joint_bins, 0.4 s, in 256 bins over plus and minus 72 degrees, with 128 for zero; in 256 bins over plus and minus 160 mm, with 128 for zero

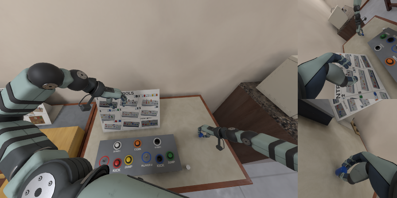R joints 98 56 40 97 11 -9 -102, 480 -256 838, 0 0 -100, 60 80 0, 16, tips 12 24 104, 21 52 106, 5 53 105, -8 34 48. L joints 103 80 115 132 78 -23 -76, 368 245 1132, 0 0 -100, -64 77 0, 34, tips 13 -16 105, 20 -62 106, 5 -62 106, -8 -34 55. Torso joints 789. Base. Head 16 49. Camera 129 21 1519, 63 18 -76, 28 -96 0

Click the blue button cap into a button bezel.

145 132 125 152 139 133 126 4 128 128 128 128 128 128 128 128 128 128 129 127 128 128 128 128 128 128 128 107 128 128 128 128 128 128 128 128 128 128 128 128 128 128 128 128 128 128
